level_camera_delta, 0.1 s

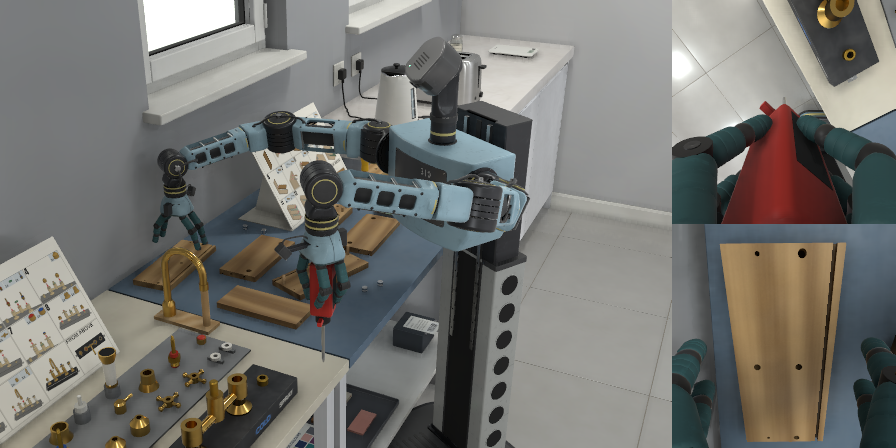R -428 977 1951, 0 100 -1, 94 0 -35, 112, tips 19 -66 131, 19 66 131, -19 66 131, -19 -66 131. L -26 749 1265, 0 100 0, -52 0 85, 17, tips 19 17 130, 19 -16 130, -19 -18 131, -19 19 130. Base. Camera 1869, 0 43 90, 100 0 0

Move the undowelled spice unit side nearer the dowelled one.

R499508500t500500500i500500500m500500500r500500500 L500499500500500500485t499476488i502539474m502541472r502459474 B500500500
